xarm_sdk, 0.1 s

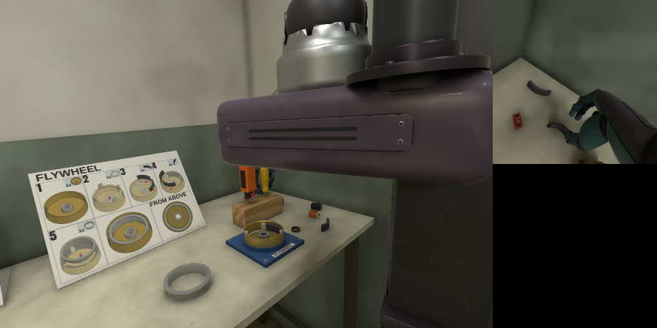R 481 -447 65, 0 0 -100, -29 -96 0, 26, tips 15 26 124, 23 67 125, 6 67 125, -10 40 66, -21 40 59. Base. Camera -73 384 374, 60 -78 -20, -80 -60 -7
arm.set_servo_cartesian([481.3, -447.0, 64.7, 179.8, 0.0, -16.7])
arm.set_gripper_position(228)
arm.move_thumb(14.9, 26.2, 124.3)
arm.move_index(23.2, 66.8, 125.1)
arm.move_middle(6.1, 67.1, 125.4)
arm.move_ring(-10.2, 40.4, 65.8)
arm.move_little(-21.1, 39.5, 59.4)
base.move(0.0, 0.0, 0.0)

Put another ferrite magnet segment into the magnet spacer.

arm.set_servo_cartesian([483.3, -447.6, 40.6, 180.1, -0.4, -16.2])
arm.set_gripper_position(150)
arm.move_thumb(14.9, 31.2, 124.3)
arm.move_index(23.2, 63.6, 125.1)
arm.move_middle(6.1, 62.1, 125.4)
arm.move_ring(-10.2, 40.4, 65.4)
arm.move_little(-21.5, 39.5, 58.8)
base.move(-0.1, -0.1, 0.0)
